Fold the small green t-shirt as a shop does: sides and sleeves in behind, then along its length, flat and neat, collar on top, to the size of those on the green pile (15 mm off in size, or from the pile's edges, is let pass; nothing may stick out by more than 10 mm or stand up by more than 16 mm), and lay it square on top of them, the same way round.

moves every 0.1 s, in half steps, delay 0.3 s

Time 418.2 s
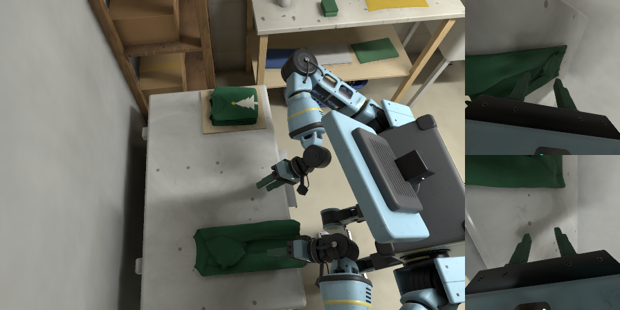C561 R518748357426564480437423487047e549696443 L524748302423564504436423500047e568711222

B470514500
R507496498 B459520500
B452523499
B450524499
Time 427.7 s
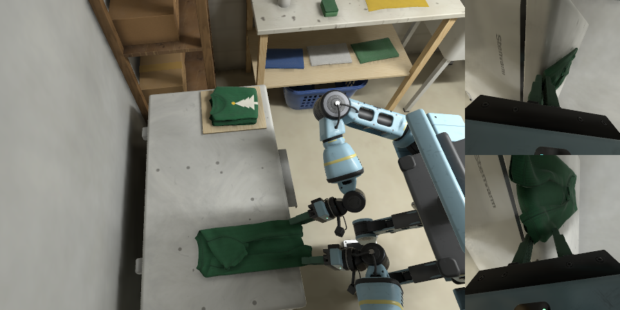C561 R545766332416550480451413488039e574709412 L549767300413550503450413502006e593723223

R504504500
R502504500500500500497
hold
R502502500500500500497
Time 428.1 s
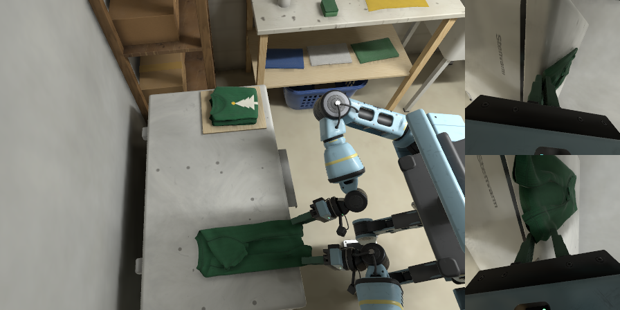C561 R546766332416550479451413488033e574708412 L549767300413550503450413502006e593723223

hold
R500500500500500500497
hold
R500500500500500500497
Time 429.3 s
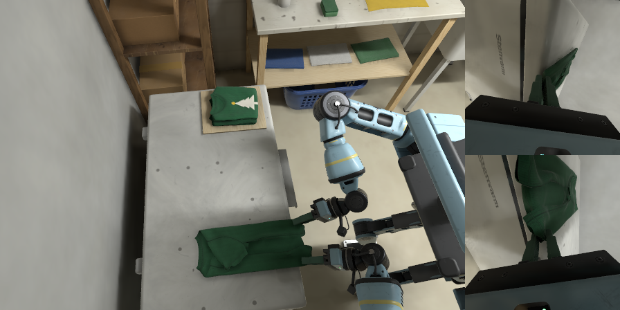C561 R546767332416550479452413488015e574709412 L549767300413550503450413502006e593723223

hold
R500500500500500500497
hold
hold
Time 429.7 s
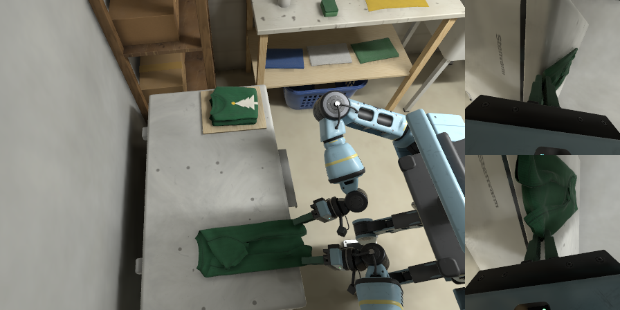C561 R546767332416550479452413488009e574709412 L549767300413550503450413502006e593723223

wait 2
R500502500500500500526
hold
R500500500
hold
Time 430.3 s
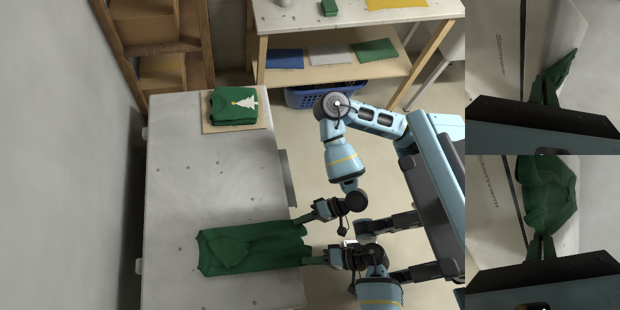C561 R546767332416550479452413488006e574709412 L549767300413550503450413502006e593723223

hold
hold
R502502500500500504512
R504504500499500514500
R504506500498500522522e493508471
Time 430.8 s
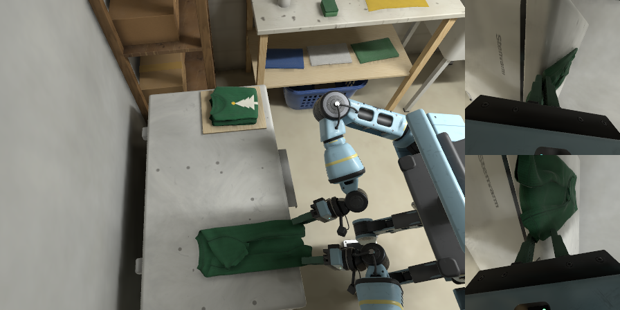C561 R546767332416550479452413488032e574709412 L549767300413550503450413502006e593723223

R504508496498500524500e493472445
R502506496498500524504e507414392
R498504500497502526500e520394357
R496500504497502526500e528430362
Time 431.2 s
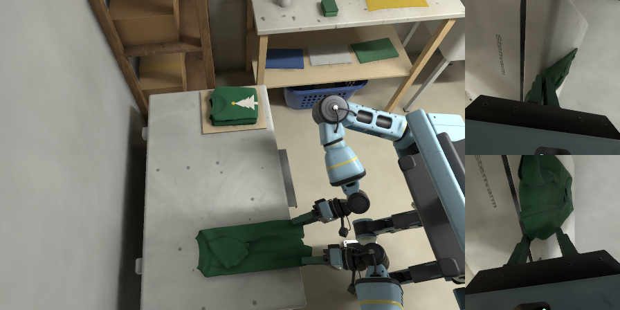C561 R547768332411542479460409489054e573710409 L549767300413550503450413502006e593723223

R498500504498500516500e520470416
hold
hold
hold
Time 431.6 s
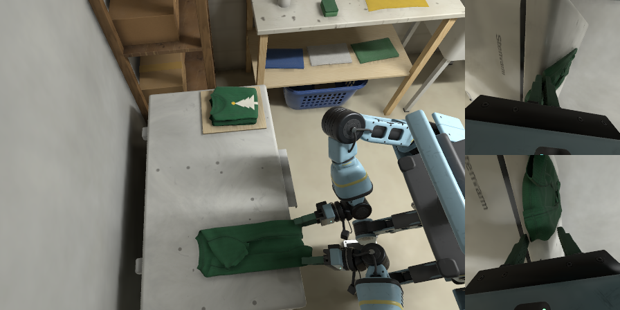C561 R547769331405523478478403491058e576693383 L549767300413550503450413502006e593723223

R494504497
R490504499
R488502499
R490500499
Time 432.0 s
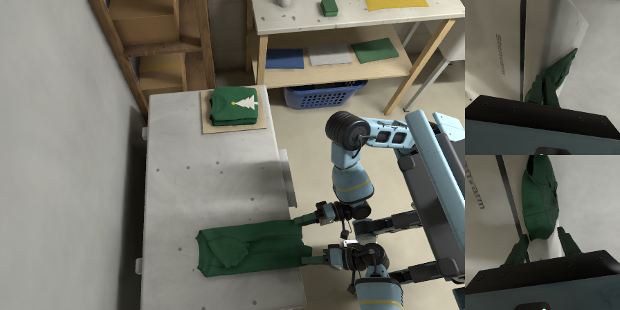C561 R547769332405521478480402491058e577692379 L549767300413550503450413502006e593723223

R496498500
R500494500500500500497
R504492500500500500496
R508492501500500500497e507492491
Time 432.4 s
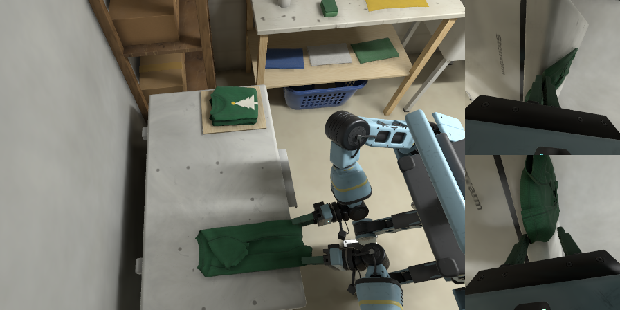C561 R545770332405521478480402491058e577692380 L549767300413550503450413502006e593723223

R510492501e507492491
R510492501500500500497e504496496
R510492501e502496502
R510492501500500500497
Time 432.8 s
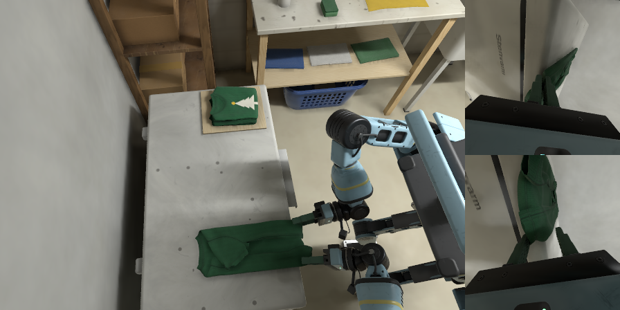C561 R546768332405521478480402491052e578690379 L549767300413550503450413502006e593723223

R510492501
R508490501500500500497
R506490501
R504494500500500500497
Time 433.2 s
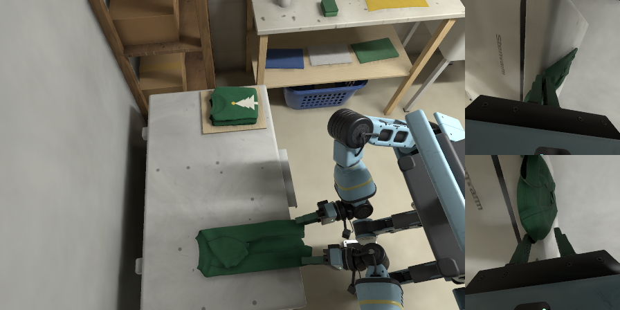C561 R548766332405521478480402491046e579689379 L549767300413550503450413502006e593723223

R500496500
R500498500500500500497
hold
R500500500500500500497
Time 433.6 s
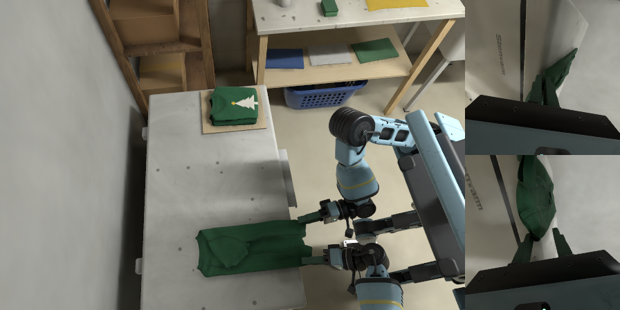C561 R549764332405521478480402491040e579688380 L549767300413550503450413502006e593723223

hold
R500500500500500500497
R498500500500500500503
R496502500
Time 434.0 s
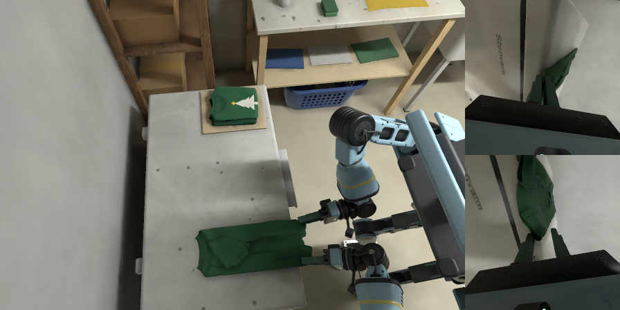C561 R549764332405521478480402491034e579688380 L549767300413550503450413502006e593723223

R492504499
R490504499
R490504499
R490504499
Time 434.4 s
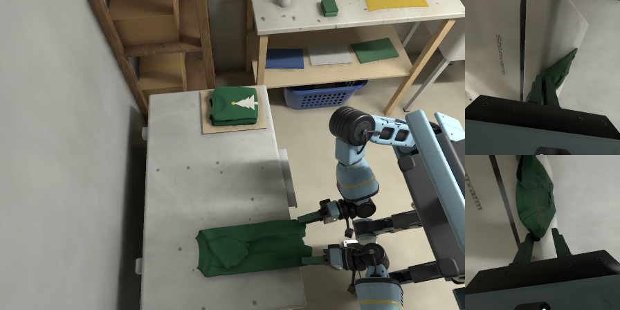C561 R549764332405521478480402491037e579688380 L549767300413550503450413502006e593723223

R490502499500500500496e495510512
R492500499500500498500e494512520
R494500499500500496492e493508525
R498498500500500496500e496508522
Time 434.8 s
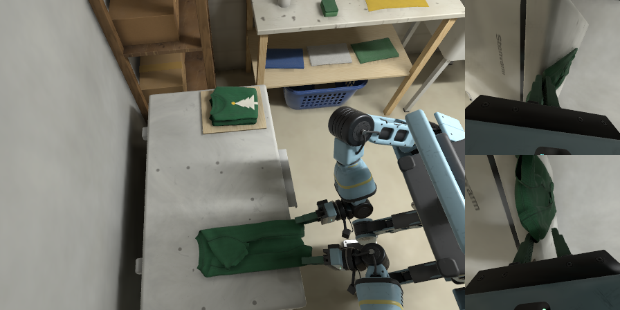C561 R547765332405521478480402491037e579688381 L549767300413550503450413502006e593723223

R500500500500500496490e496508518
R502504500500500496490e497504512
R502504500500500496500e499500506
R502502500500500496500e499502508
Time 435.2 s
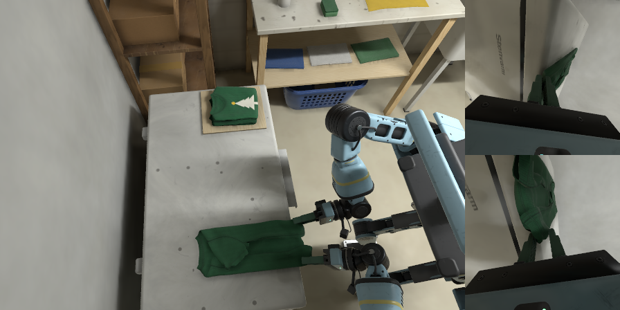C561 R545765332405523478478403491026e577690385 L549767300413550503450413502006e593723223

Re499502506
hold
R500500500500500500503
hold
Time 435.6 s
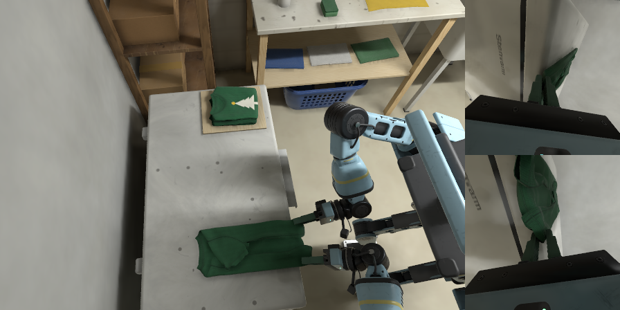C561 R546765332406526478475404491016e577691388 L549767300413550503450413502006e593723223

R500500500500500500491
R500504500
R500506500500500500491
R500506500500500498496
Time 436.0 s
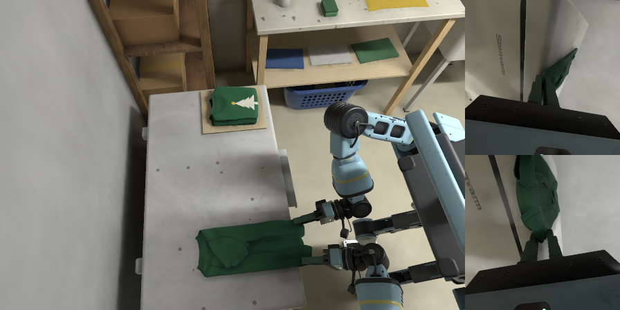C561 R546765332406526479475404491019e577691388 L549767300413550503450413502006e593723223

R500504500500500496500e497510512
R500504500501500494500e493514525
R500502500501500490500e497508530
R500502500502500484500e500504536
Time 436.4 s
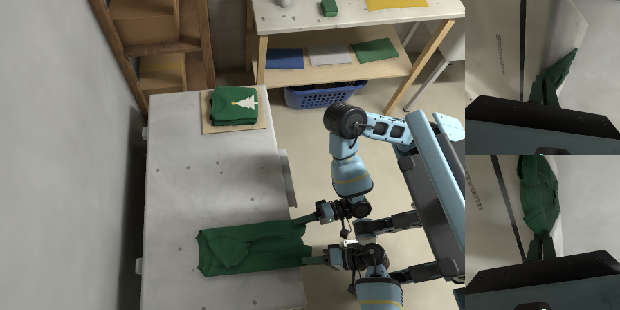C561 R546766332406527479475404491005e577692388 L549767300413550503450413502006e593723223

R500500500502500480490e499510552
R500500500502500476500e501510554
R500502500502500476500e501510548
R502502500502498484500
